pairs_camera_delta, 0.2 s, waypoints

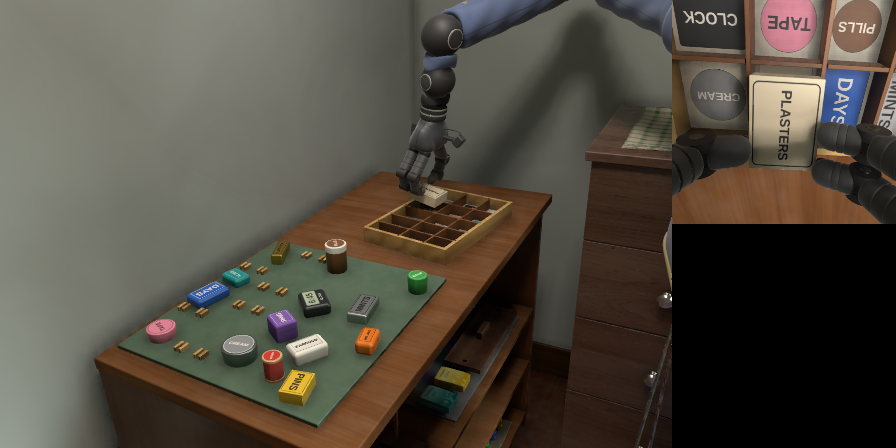R 211 -87 1457, -5 87 50, -65 35 -67, 45, tips 0 -35 159, 15 32 160, -15 32 160. Camera 597, -7 -91 -40

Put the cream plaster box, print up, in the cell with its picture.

position x=+1 y=+18 z=+8 grip=-15 thumb thumb_x=+0 thumb_y=+4 thumb_z=-1 index index_x=+0 index_y=-4 index_z=-1 middle middle_x=+0 middle_y=-4 middle_z=-1
